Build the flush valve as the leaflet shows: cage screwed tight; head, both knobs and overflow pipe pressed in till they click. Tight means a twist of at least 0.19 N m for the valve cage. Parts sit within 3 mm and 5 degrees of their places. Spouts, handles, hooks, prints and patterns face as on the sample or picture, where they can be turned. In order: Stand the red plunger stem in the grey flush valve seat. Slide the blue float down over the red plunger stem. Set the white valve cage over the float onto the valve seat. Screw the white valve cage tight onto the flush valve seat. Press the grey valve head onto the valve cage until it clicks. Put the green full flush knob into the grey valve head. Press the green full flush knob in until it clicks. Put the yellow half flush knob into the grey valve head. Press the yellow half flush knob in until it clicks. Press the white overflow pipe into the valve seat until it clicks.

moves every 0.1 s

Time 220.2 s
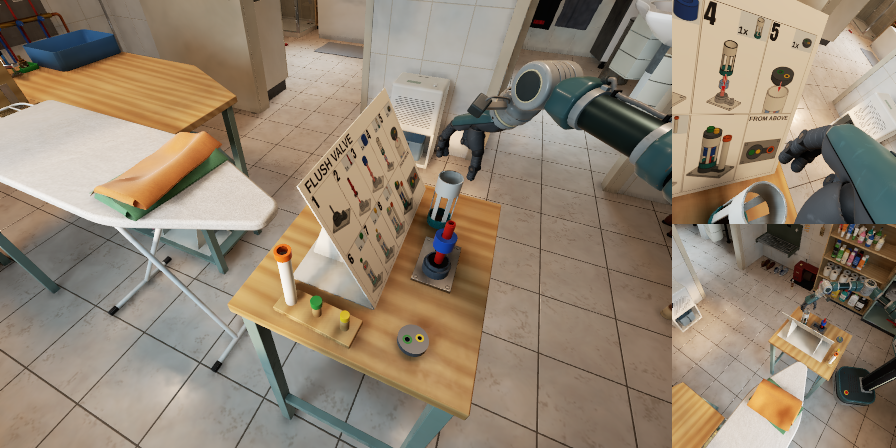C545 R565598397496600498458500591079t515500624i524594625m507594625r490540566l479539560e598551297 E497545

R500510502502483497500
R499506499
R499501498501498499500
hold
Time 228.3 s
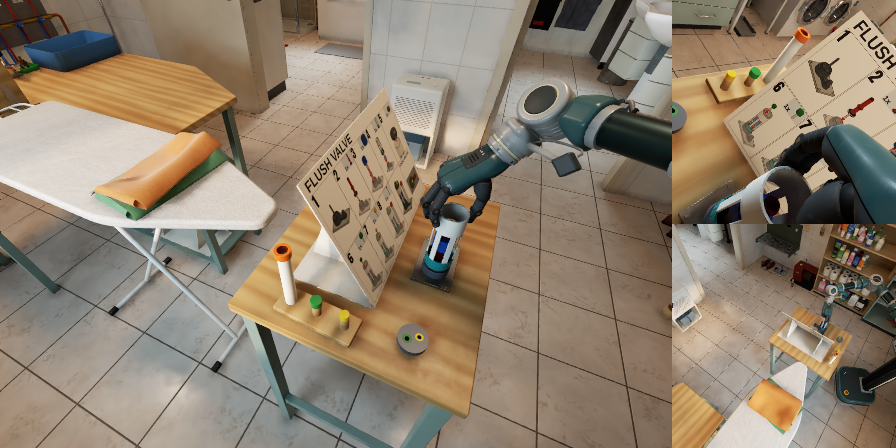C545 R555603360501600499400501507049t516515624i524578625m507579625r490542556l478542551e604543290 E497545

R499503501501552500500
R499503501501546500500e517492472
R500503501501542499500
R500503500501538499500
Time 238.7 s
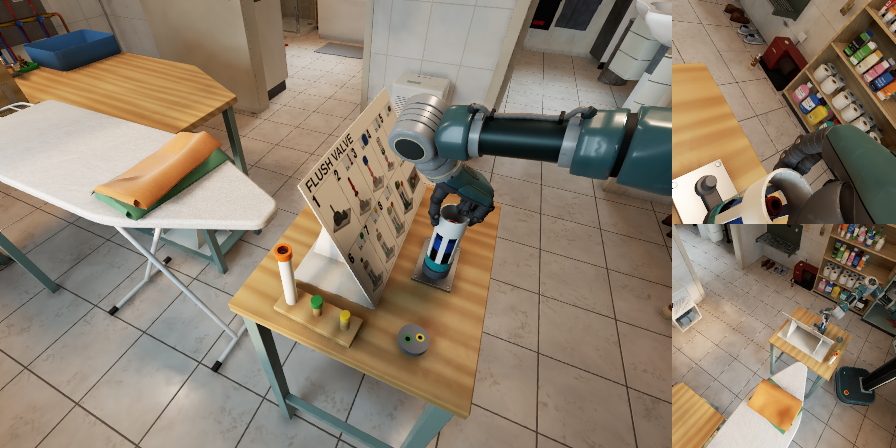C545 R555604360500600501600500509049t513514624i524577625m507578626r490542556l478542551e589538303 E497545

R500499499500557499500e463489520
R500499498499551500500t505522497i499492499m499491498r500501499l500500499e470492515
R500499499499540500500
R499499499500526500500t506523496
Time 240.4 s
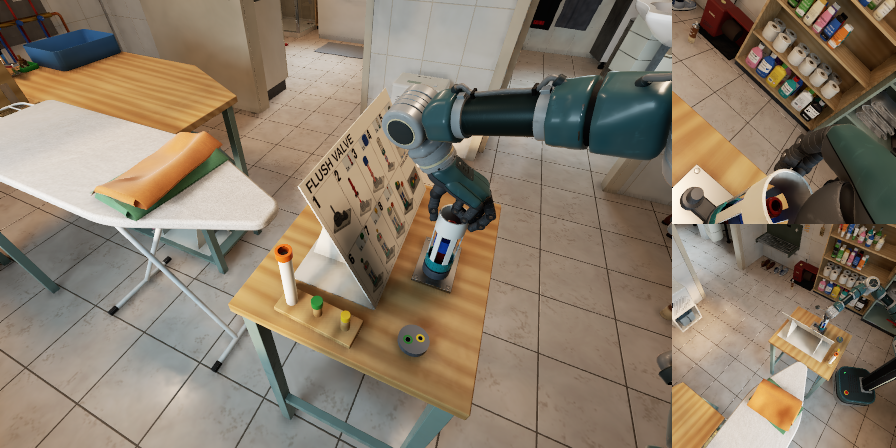C545 R555604360500600501598500482053t515511624i523579626m505580625r490543555l478542551e580529305 E497545

R500500497499446500500t499499500i500503500m500503500
R499499497499446500500t499495500i500507500m500506500r500498502l500499502
R498500497499446500500m501505500r500499503l500499503e543516471
R499500498499446500500m501503500r500498507l501498506
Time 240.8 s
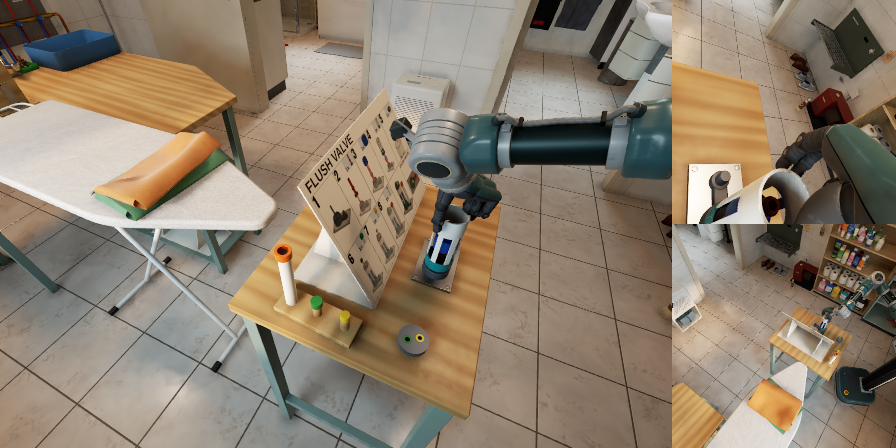C545 R555604359500600500587500550062t515508624i523584626m505585625r490542556l478541552e596530295 E497545

R500500499499446500500t500499500l501500504
R498499499500445500500t500501500r500499503l501500502
R498499498500446500500r500500502l500500502
R499499498500452500500r500500502e522511470
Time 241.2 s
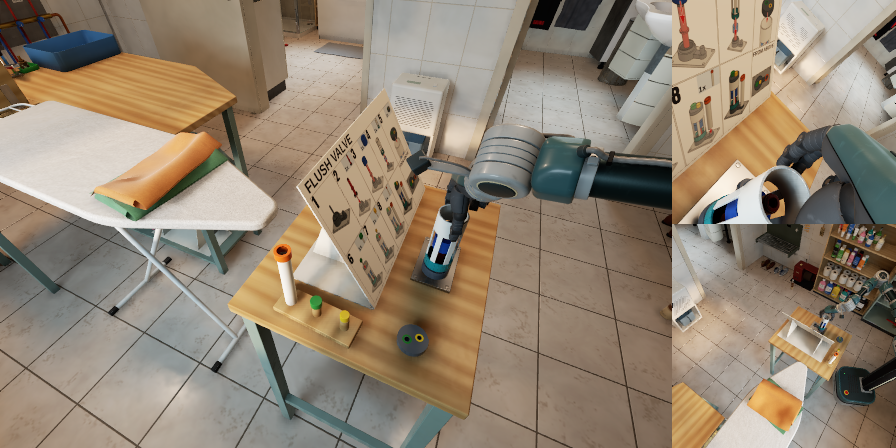C545 R555604359501600500514500599065t515507624i523586626m506586625r490541562l478540556e611538280 E497545

R499500499499458501500
R498500499499461501500r500500502l500500502
R499500499500463501500r500500502
R500499499500464501500e504515498
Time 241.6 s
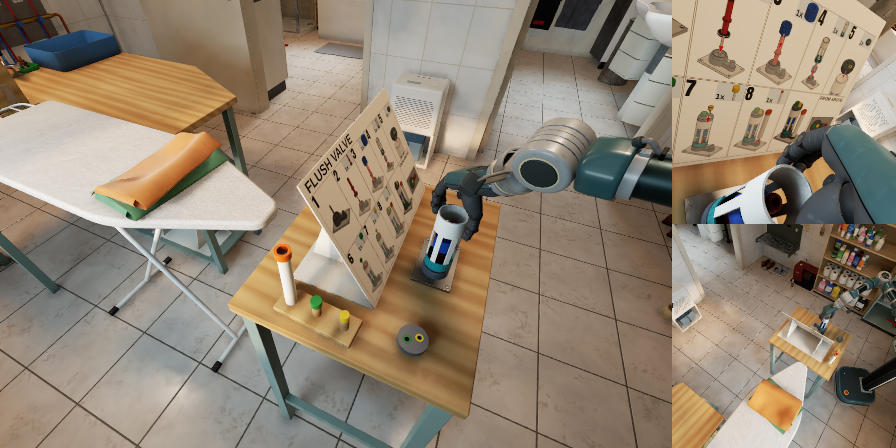C545 R555604359500600500456500590065t515507624i523586626m506586625r490540565l478540559e615541274 E497545

R499499499500463500500l501499501e502520503
R498500499500461500500e498524510
R498500499500459500500e494523515
R499500499499455500500
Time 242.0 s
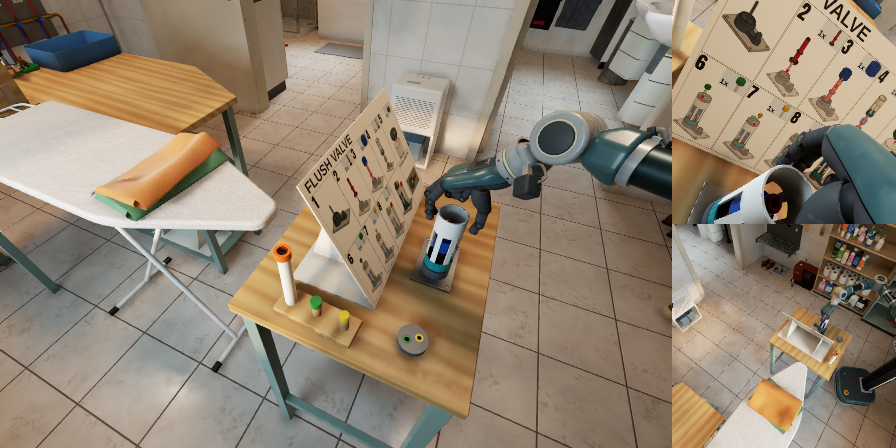C545 R555604359501600500415501552064t515507624i523586626m506586625r490540566l479539560e614550278 E497545

R499499499499450500500
R498498499500446501500
R498499499500445501500
R499500499500446500500e463500539
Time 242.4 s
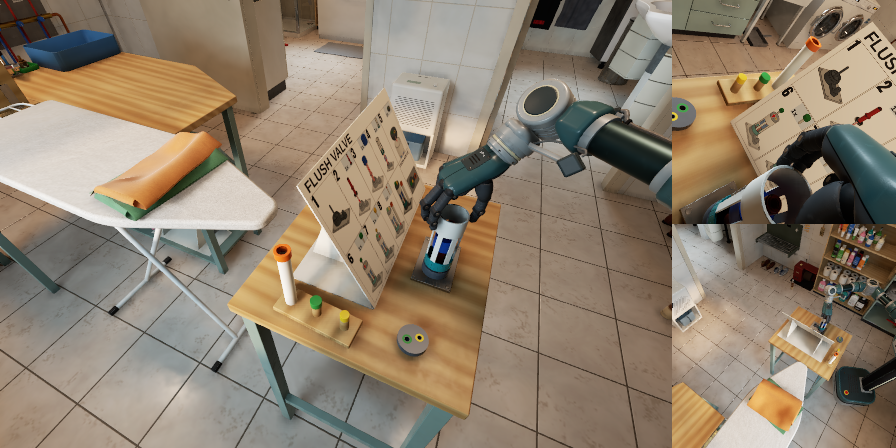C545 R555603359500600500401500488064t515507624i523586626m506586625r490540566l479539560e603554292 E497545

R499500498500446499500e460494537
R500498498500446499500
R500498499499446498500e458495530
R500499499499452498500
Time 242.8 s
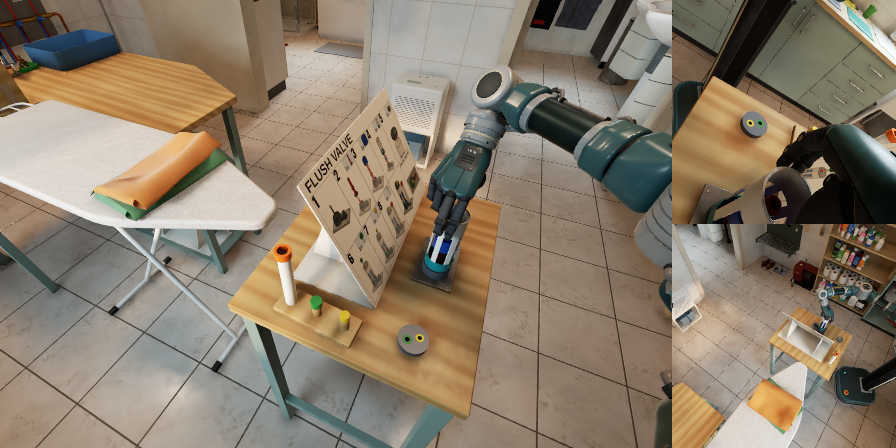C545 R555604359499600500448500414064t515507624i523586626m506586625r490540566l479539560e587552306 E497545

R499499499500462498500e474485514
R500499499500476499500
R500498499500490499500e490490504
hold
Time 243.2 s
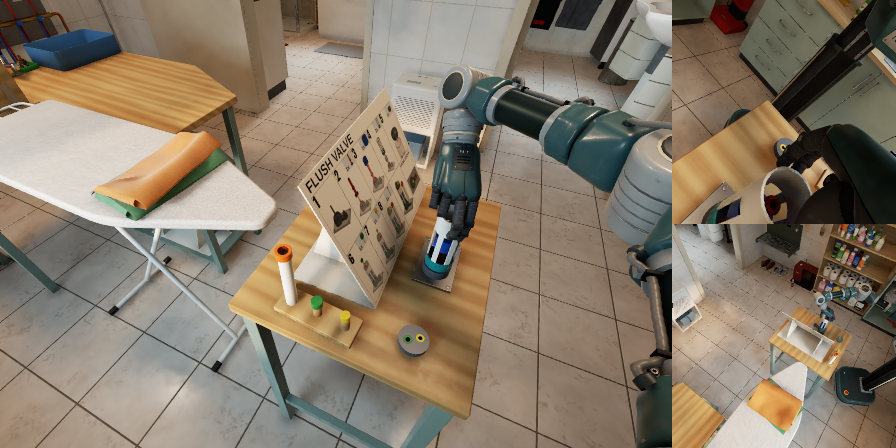C545 R555604359500600500484500401064t515507624i523586626m506586625r490540566l479539560e580547309 E497545

R500499499
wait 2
Rt500503500i500498500m500497500
R499499499501501500500t500505500i500496500m500495500
R499499499501502500500m500495500
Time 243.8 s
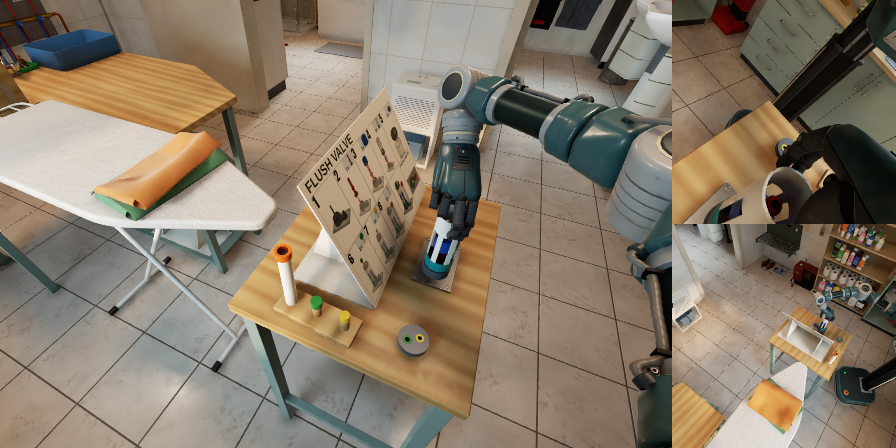C545 R555604359500600500484500401060t515509624i523585626m506584625r490540566l479539560e580546309 E497545

R499499498500502500500t500505500i500496500m500495500
R499500498500502500500t500504500i500495500m500495500
R499500499500503500500t500504500m500495500
R498500499500507500500t500499500i500495500m500500499
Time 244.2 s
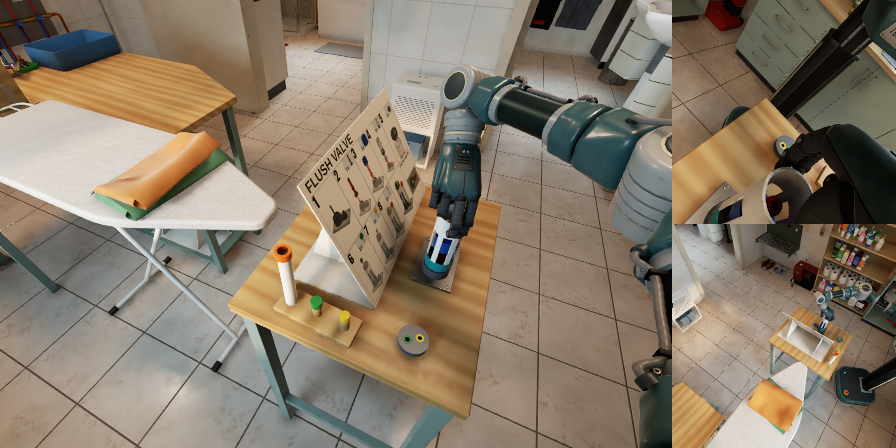C545 R555604359500600500481500402052t515513624i523580626m506580626r490540566l479539560e581547309 E497545

R498500499500513500500t501503500i500498500m500498500
R499500499500524500500t501512499i500495500m500494499r500500498l500501498
R499499499501536500500t502520497i499492499m500490498r500500497l501500497
R499500498501547499500t502520496i499490498m500489497l501500497e531501479
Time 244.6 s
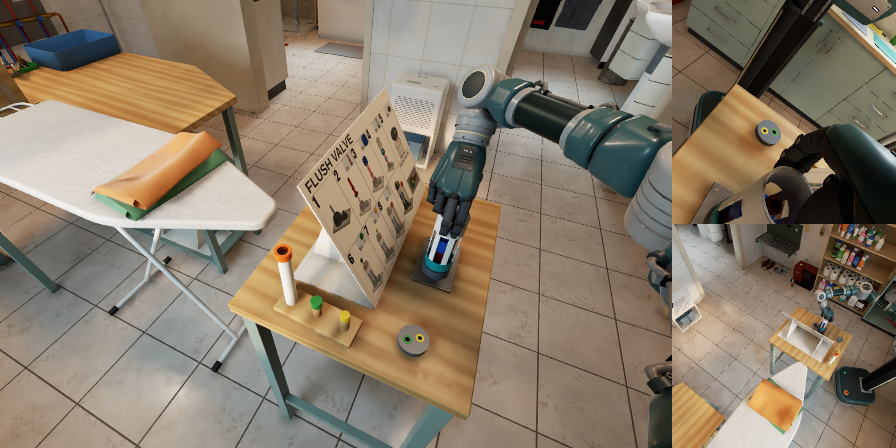C545 R555604359500600500448500415050t515515624i524579626m507580626r490540564l479539558e586548306 E497545

R499500498501554500500t501520496i498488498m499487497r500500497l501500497
R499500499501557500500r500500497e541500465
R499500499501558500500t501521497l500500498
R499500499501558500500r500500497l500500498e536495459
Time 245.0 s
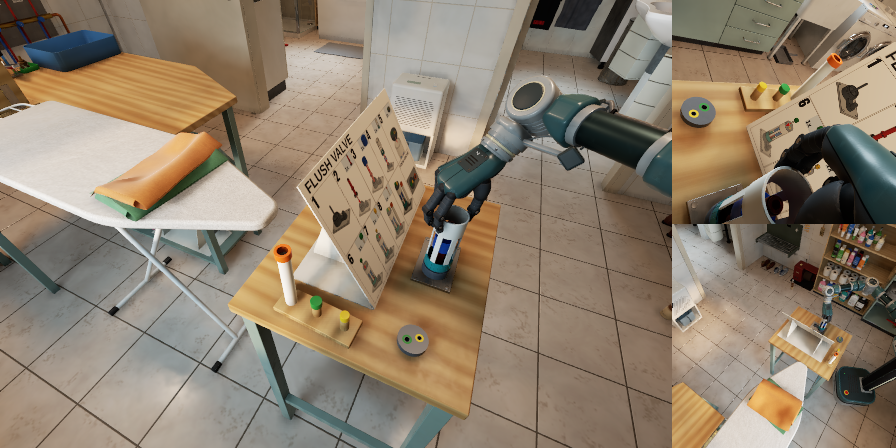C545 R555604359501600500402501481049t515515624i524578625m506579625r490540561l479539555e603548292 E497545

R500500499501557500500
R500500499501551499500r500501497l500501498
R500500500502544499500e514489475
R500500500502538499500
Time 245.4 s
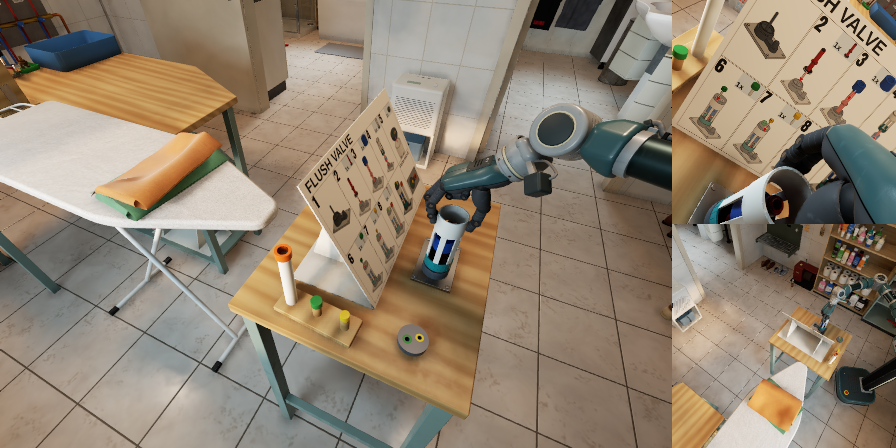C545 R555604359500600500416501554049t515515625i524578625m506579625r491541558l479540553e613544278 E497545

R500499499501527500500m500489498r499501498l500501499
R501499499500517500500
R501500500500513500500
R501500499501512499500
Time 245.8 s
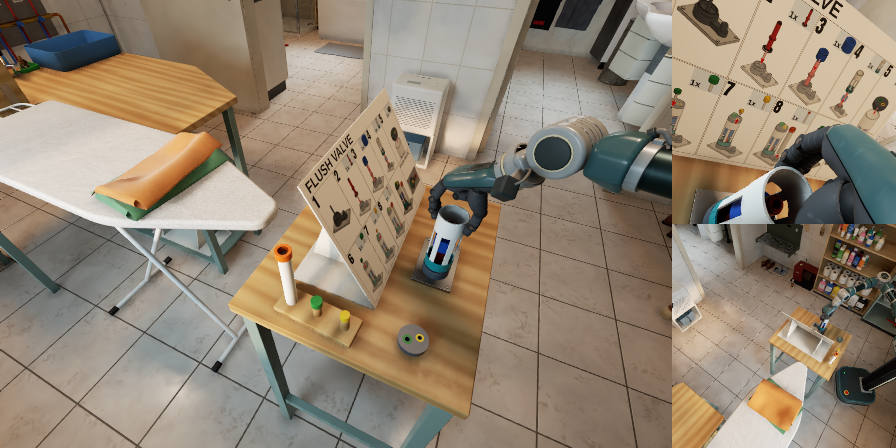C545 R555604359499600500437500577049t516515625i524578625m506579625r490542556l478541552e615542274 E497545

R501499499501512499500t500521496r500502499l500501499e499494499
R501500500500512499500
R501499500500512499500e500500500
R501499499500512499500
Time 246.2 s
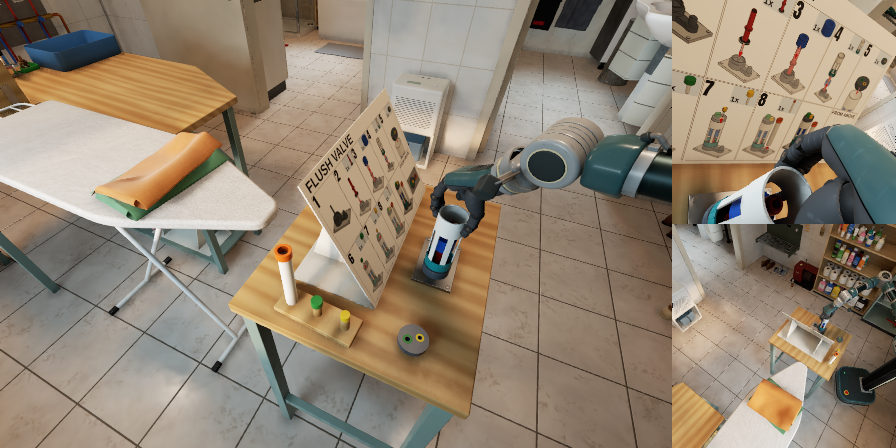C545 R555604359500600500451500587049t516515625i524578625m506579626r490543555l478542551e615540274 E497545

R501500499500512499500e501505500
R501500500500516499500e501510502
R501500499500528499500t498521496e499511506
R501500499500538499500
